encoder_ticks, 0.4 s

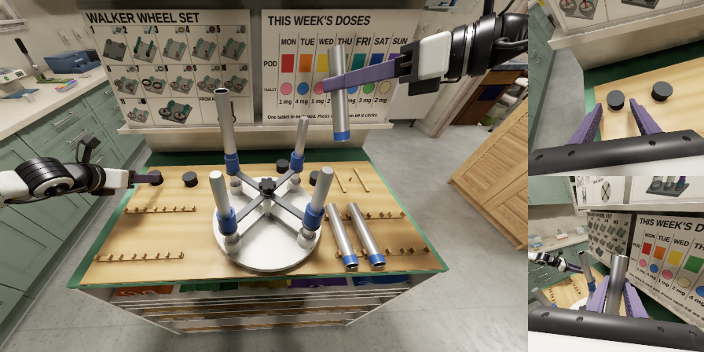R joints 101 70 -78 111 -71 44 4, 543 -164 366, 59 69 -41, 69 -70 -18, 31. L joints 87 71 -105 101 -124 33 41, 608 366 66, 71 -12 -70, -16 -99 0, 64. Torso joints 380. Base. Head -3 44. Camera 152 -4 494, 72 -3 -69, -5 -100 0
3192,2841,1161,3316,1236,2544,2097,31,3043,2854,854,3200,642,2422,2510,64,380,0,0,2048,2016,2547

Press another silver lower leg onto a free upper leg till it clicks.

3100,2794,1215,3268,1386,2395,1832,0,3044,2854,854,3200,644,2422,2509,64,380,0,0,2048,2015,2546
